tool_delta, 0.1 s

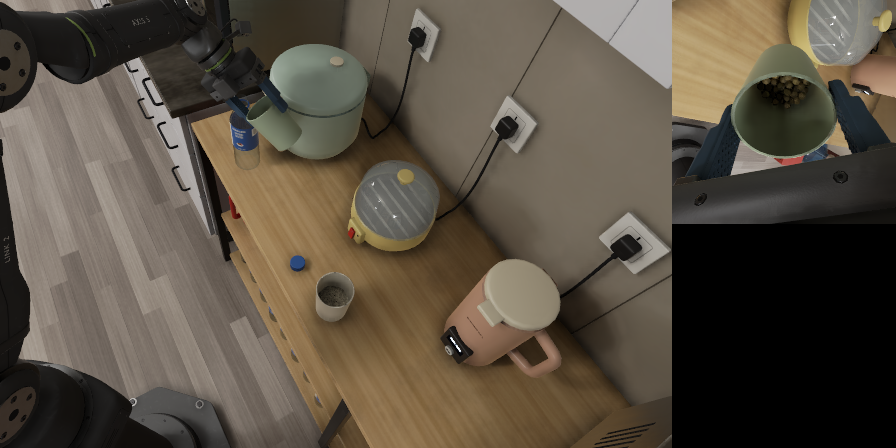R -75 645 658, 64 75 -17, 74 -66 -14, 74. Camera 891, 8 84 53, 99 -10 0

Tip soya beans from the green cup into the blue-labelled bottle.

R522501479482499499494
